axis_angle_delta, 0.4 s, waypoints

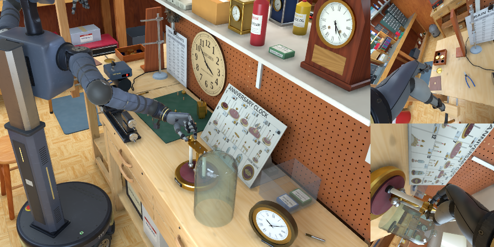R 89 -760 172, -60 -75 -29, 78 -63 0, 12, tips 15 26 124, 15 64 126, 6 43 74, -10 41 65, -22 39 59. L 541 175 456, 0 0 -100, -100 0 0, 96, tips 15 12 123, 21 -106 124, 4 -106 125, -13 -107 122, -28 -104 102. Base. Camera -1114 -1381 1111, 74 40 -54, 48 -88 0

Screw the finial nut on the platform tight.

right position: 0.0 0.0 0.0; gripper: 0.0; thumb: 0.4 3.7 -1.5; index: 0.6 -3.0 -1.5; middle: 0.0 0.0 -0.4; ring: 0.0 0.0 -0.4; little: 0.1 0.0 -0.3
left position: 0.0 0.0 0.0
base: 0.0 0.0 0.0
